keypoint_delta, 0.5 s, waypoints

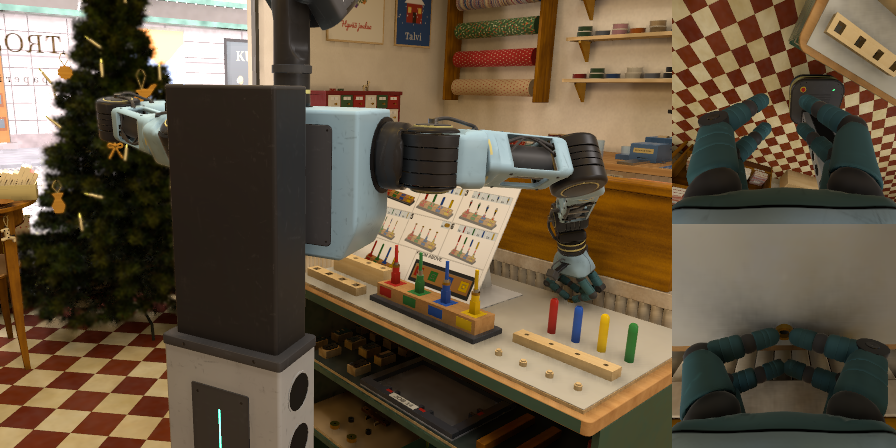R 564 473 1283, 24 95 19, -61 0 79, 7, tips 19 -11 108, 19 12 107, -19 7 108, -19 -6 108. L -182 286 1395, 1 100 0, 90 -1 -44, 30, tips 18 23 131, 19 -23 131, -19 -23 131, -19 23 131. Base. Camera 481, 0 23 97, 100 -1 0

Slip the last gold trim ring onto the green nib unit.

R501480500497499504502499497t500502500i500499501m500499500r500501500 L501500501495500501503500497t500501500i500500500m500500500r500500500 B500500500
